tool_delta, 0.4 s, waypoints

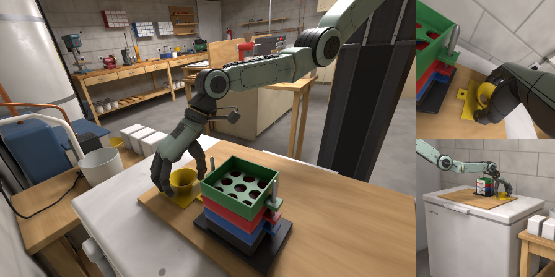R -94 332 399, 0 100 0, -85 0 -53, 72, tips 20 11 148, 27 103 150, 5 102 150, -16 102 145. Camera 373, -5 46 88, 100 10 0

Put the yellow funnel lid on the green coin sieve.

R500500501500500500490t500507500i500494500m500495500r500491500
